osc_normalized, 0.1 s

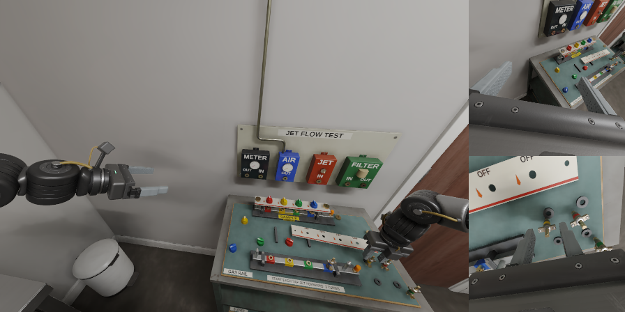R 349 -572 71, 0 0 -100, -36 -93 0, 41. L 535 181 387, 48 -73 -49, -83 -56 1, 110. Base. Camera 139 -12 715, 83 -11 -55, -14 -99 0

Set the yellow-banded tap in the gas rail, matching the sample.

[-0.002, -0.002, -0.029, -0.002, -0.010, 0.000, 0.26, 0.000, 0.000, 0.000, 0.000, 0.000, 0.000, -1.00, 0.000, 0.000, 0.000]
